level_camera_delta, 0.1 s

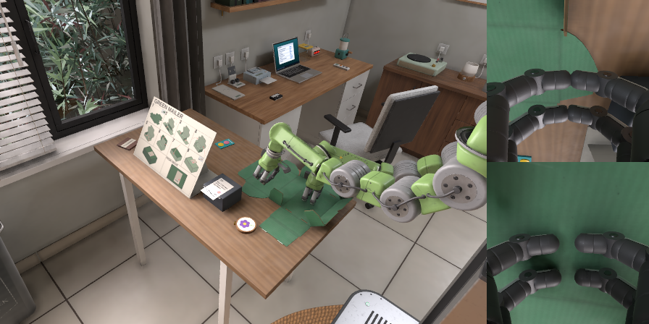R 357 956 1018, -1 100 0, -51 0 -86, 12, tips 18 -14 127, 18 14 127, -18 13 128, -18 -14 128. L 144 865 1032, -14 98 13, -67 0 -74, 0, tips 19 8 130, 18 -5 130, -18 -6 130, -18 7 131. Base. Camera 953, 4 60 80, 100 -7 0

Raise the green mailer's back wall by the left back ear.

R505512498499500499506t500497503i500503503m500504503r500497502 L500501501500500500500t500499499i500502499m500503499r500498498 B500500500
